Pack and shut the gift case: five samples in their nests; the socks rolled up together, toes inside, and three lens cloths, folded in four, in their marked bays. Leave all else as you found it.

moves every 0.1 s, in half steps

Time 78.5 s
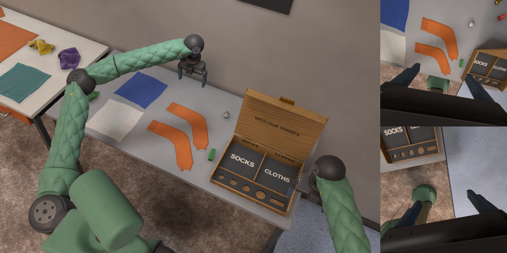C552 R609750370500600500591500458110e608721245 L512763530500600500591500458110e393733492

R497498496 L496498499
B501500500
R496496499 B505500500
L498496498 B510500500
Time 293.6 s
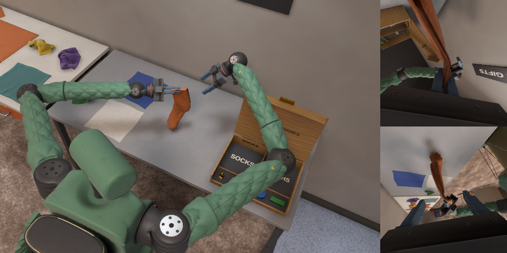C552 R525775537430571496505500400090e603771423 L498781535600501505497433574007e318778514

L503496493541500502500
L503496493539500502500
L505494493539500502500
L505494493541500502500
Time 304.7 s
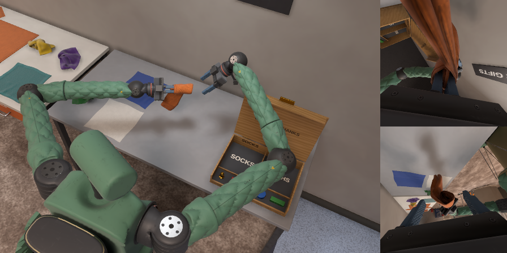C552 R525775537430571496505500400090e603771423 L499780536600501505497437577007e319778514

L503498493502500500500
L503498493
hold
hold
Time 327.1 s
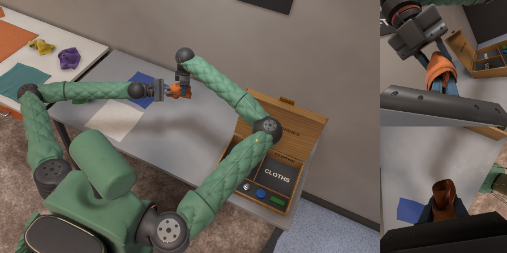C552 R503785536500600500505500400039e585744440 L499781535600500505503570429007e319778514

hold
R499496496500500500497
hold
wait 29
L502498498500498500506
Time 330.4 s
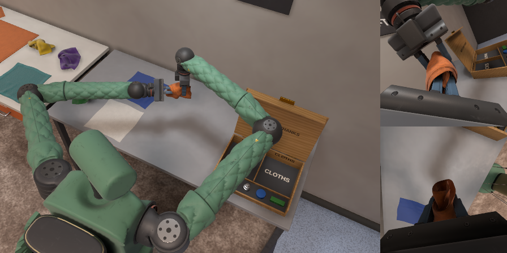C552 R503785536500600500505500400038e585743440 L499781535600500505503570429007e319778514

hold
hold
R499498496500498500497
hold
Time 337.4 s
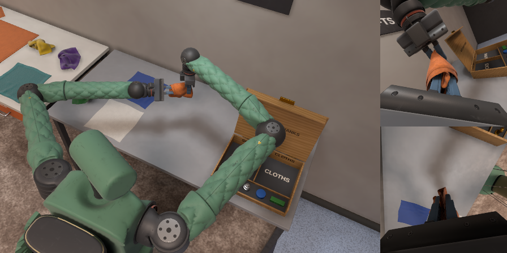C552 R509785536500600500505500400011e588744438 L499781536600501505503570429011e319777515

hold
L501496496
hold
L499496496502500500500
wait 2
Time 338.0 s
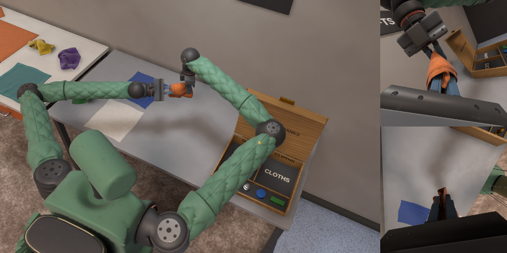C552 R509785536500600500505500400011e588744438 L499781536600501505503570429010e319777515

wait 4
R504496497
R508496498
R512496498
R514498497
R514498497
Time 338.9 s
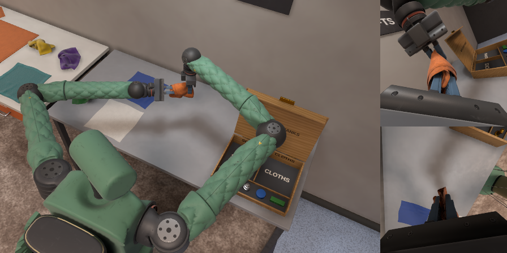C552 R510785536500600500505500400011e588744437 L499781536600501505503570429010e319777515

R514498497
R512496498
R512496498
R512496498
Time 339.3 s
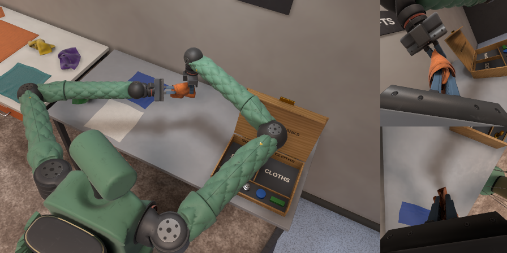C552 R512785536500600500505500400011e589745436 L499781536600501505503570429009e319777515

R510496498
R507498496
hold
hold
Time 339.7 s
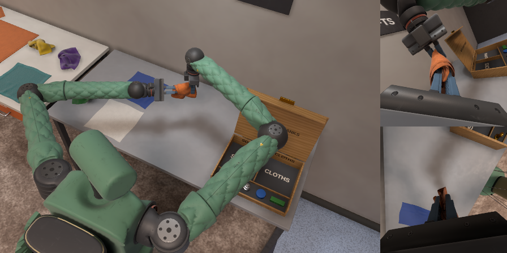C552 R514785537500600500505500400011e590745436 L499781536600501505503570429009e319777515

R502496498
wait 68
R504496497
R507496496
R512496498
R516498497
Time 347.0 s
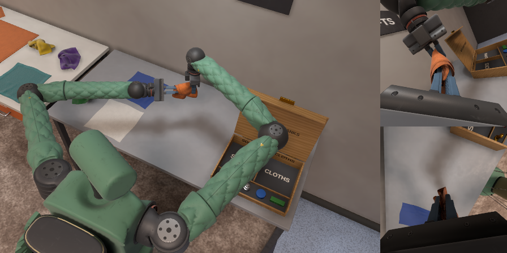C552 R515785537500600500505500400011e590745436 L499781536600501505503570429009e319777515

R518498496
R518498496
R516496499
R516496499
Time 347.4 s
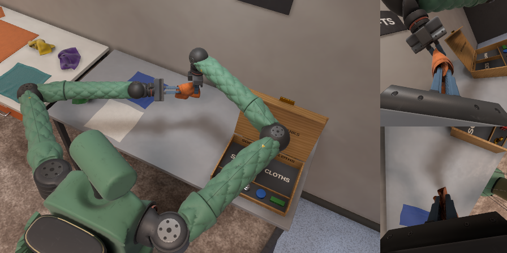C552 R518785537500600500505500400011e591745434 L499781536600501505503570429009e319777514

R518496498 L502498498
R518498498
R518498498
R518496498
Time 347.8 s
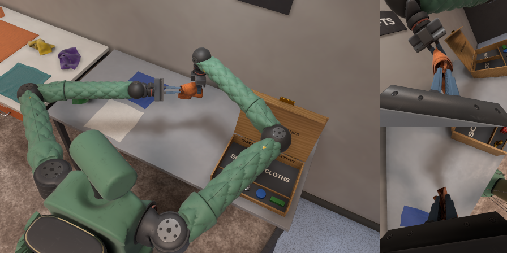C552 R522785537500600500505500400011e593746433 L499781536600501505503570429009e319777515

R518496496e498502502
R514496497
R510496498
R507498496
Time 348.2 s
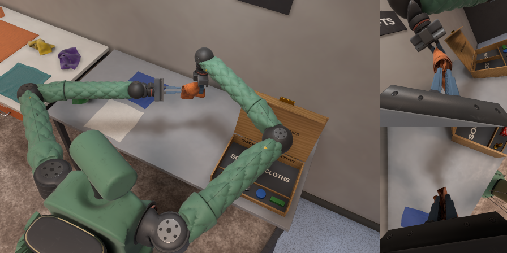C552 R525785537500600500505500400011e594745432 L499781536600501505503570429009e319777514

hold
hold
R500496498
hold
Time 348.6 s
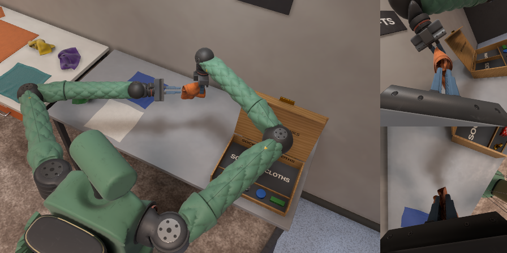C552 R525785537500600500505500400011e594745431 L499781536600501505503570429009e319777514

hold
hold
hold
hold
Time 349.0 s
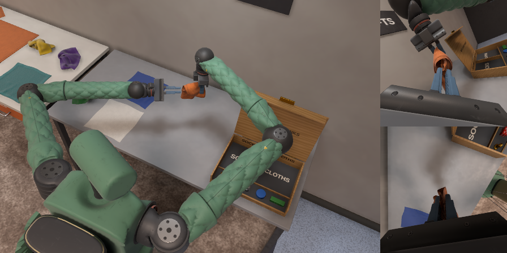C552 R525785537500600500505500400011e594745431 L499781536600501505503570429009e319777514

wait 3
R501498496
R503500485500502500500
R507506474500504500500
R512512459500506500500 L501496496
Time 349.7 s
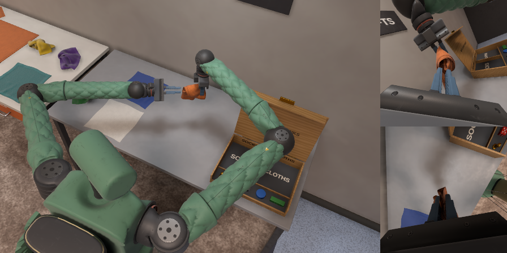C552 R525786535500600500504500400011e595745430 L499781536600501505503570429009e319777515

R513518444500510500500
R515520436500512502500
R517524433500512502500
R518524431500512500500
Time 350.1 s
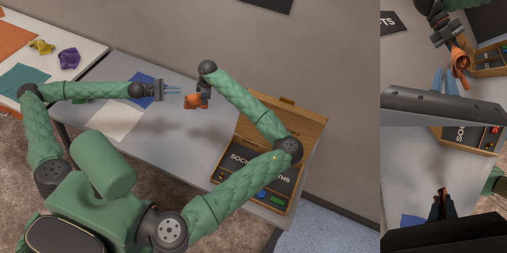C552 R529791521500600500495500400011e603748421 L499781535600501505503571429009e319777514

R520526430500512500500
R523524434500512500500
R530524437498512500500e531518453
R536522437498512500500e530514449
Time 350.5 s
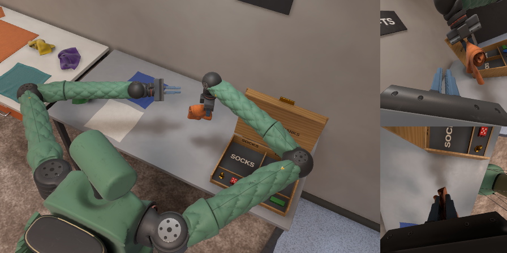C552 R534797508500600500487500401011e610751409 L499781536600501505503570429009e319777514

R541520441500512500500e530518447
R545522442500512500500e529522445
R548518447500512500500e528520445
R553518450500512500500e525518444
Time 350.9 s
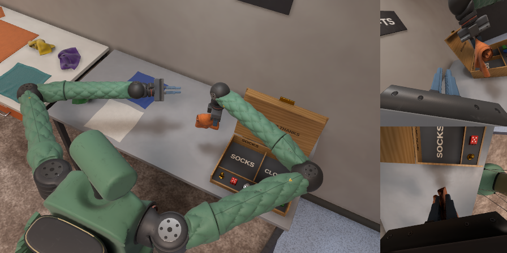C552 R544802497500600500479500402011e617754396 L499781535600501505503571429009e319777514

R555516452500512500500e524514440
R558514455500510500500
R559514457500510500500
R559514459500510500500
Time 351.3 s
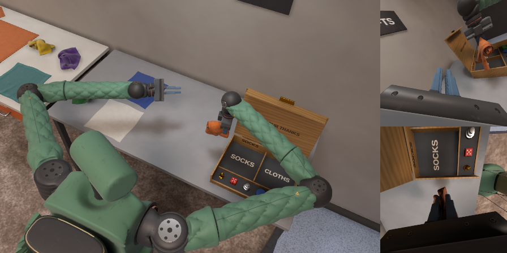C552 R556805488500600500472500404011e622757382 L499781535600501505503570429009e319777514

R561514461500512500500
R561514461500512500500
R561514461500510500500
R559514461500510500500e510508449
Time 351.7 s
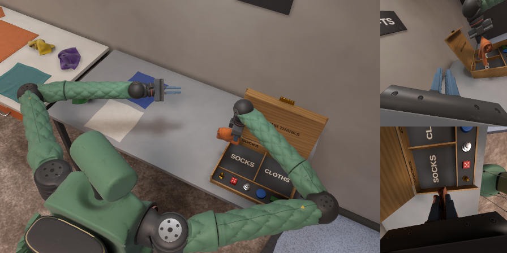C552 R569809480500600500465500406011e625760369 L499781535600501505503571429009e319777515

R559516461500512500500
R559518461500512500500
R558522464500512500500
R554526466500512498500
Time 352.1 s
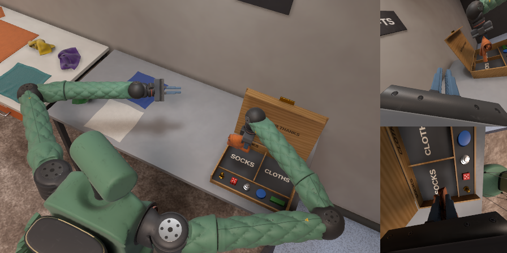C552 R581814472500600500457500410010e627762356 L499781535600501505503571429009e319777514

R550534467500510498500
R541546473500506500500
R529554480
R514560489e500518500
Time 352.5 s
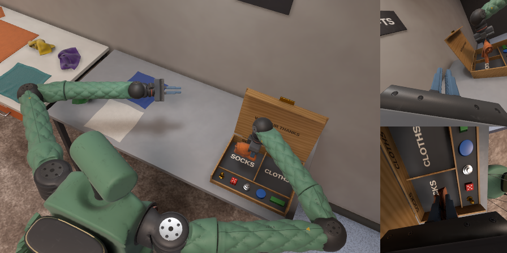C552 R589823468499600500454500411010e628766347 L499781535600501505503571429009e319777515

R503554495e500512508
R496544499
R496528499
R496510501
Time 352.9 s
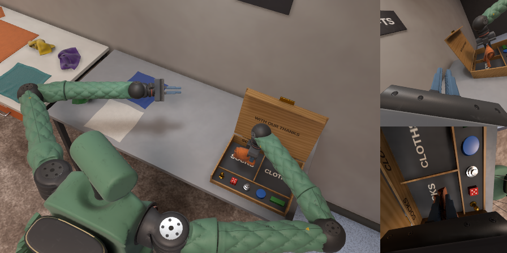C552 R590833467500600500454500411010e628768347 L499781535600501505503571429009e319777515

R498500498
hold
R498496498
hold
